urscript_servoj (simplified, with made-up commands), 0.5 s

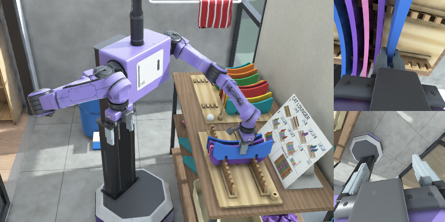R joints 79 101 129 122 -13 -147 85, 329 -428 419, 0 0 -100, 0 -100 0, 94. L joints 70 9 108 50 -81 -107 115, 625 77 146, 0 1 -100, 68 -74 0, 15. Torso joints 831. Base. Camera 1026 -1141 1244, -46 67 -59, 81 59 4
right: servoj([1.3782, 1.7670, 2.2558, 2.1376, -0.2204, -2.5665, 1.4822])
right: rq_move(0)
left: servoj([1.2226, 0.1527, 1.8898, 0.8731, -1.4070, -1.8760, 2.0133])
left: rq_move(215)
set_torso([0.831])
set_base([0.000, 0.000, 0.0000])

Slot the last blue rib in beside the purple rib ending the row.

right: servoj([1.3785, 1.7675, 2.2550, 2.1370, -0.2206, -2.5663, 1.4807])
left: servoj([1.2077, 0.1452, 1.8741, 0.8465, -1.4281, -1.8322, 1.9806])
left: rq_move(236)
